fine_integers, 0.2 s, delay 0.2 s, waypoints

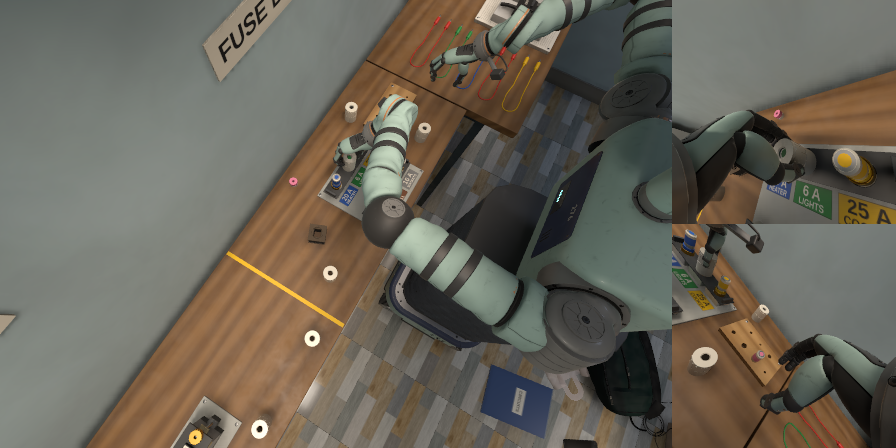R 426 -300 151, 0 0 -100, 99 16 0, 47, tips 12 10 105, 18 69 106, 3 69 106. L 547 -1 72, 0 0 -100, -72 -69 0, 28, tips 13 -18 104, 18 -58 106, 3 -59 106. Base. Camera 370 397 860, 14 -27 -95, -86 -51 2
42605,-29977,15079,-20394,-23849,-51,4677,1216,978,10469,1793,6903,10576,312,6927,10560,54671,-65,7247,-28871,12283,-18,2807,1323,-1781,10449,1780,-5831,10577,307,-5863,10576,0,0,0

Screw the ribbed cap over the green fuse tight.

42616,-29876,15153,-20402,-23859,-39,4703,1224,953,10468,1790,6924,10576,315,6934,10556,54621,-44,7224,-24566,19685,57,1336,1452,-4161,9743,1677,-4025,9975,421,-4762,10176,-9,38,1
